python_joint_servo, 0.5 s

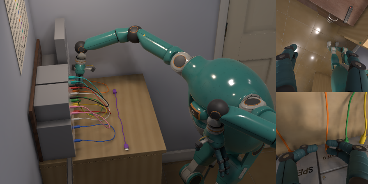R joints 72 102 -70 62 124 -67 -88, 468 -659 57, 21 10 -97, 45 87 19, 20, tips 0 -19 129, 12 18 130, -12 18 130. L joints 111 101 -55 123 -60 105 -35, 366 311 262, 0 0 -100, 0 -100 0, 126, tips 0 75 145, 12 -74 147, -12 -74 147. Torso joints 402. Base. Camera 1128 1046 1305, -43 -69 -58, -85 53 -1
right.servo_j([1.250, 1.785, -1.220, 1.083, 2.161, -1.163, -1.539])
right.gripper.move(0.020)
right.move_thumb(0.000, -0.019, 0.129)
right.move_index(0.012, 0.018, 0.130)
right.move_middle(-0.012, 0.018, 0.130)
left.servo_j([1.940, 1.759, -0.953, 2.139, -1.055, 1.834, -0.618])
left.gripper.move(0.126)
left.move_thumb(0.000, 0.075, 0.145)
left.move_index(0.012, -0.074, 0.147)
left.move_middle(-0.012, -0.074, 0.147)
torso.move(0.402)
base.move(0.000, 0.000, 0.000)

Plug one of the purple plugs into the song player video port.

right.servo_j([1.110, 2.128, -1.305, 1.551, 2.128, -0.871, -0.861])
right.gripper.move(0.031)
right.move_thumb(0.000, -0.025, 0.129)
right.move_index(0.012, 0.024, 0.131)
right.move_middle(-0.012, 0.024, 0.130)
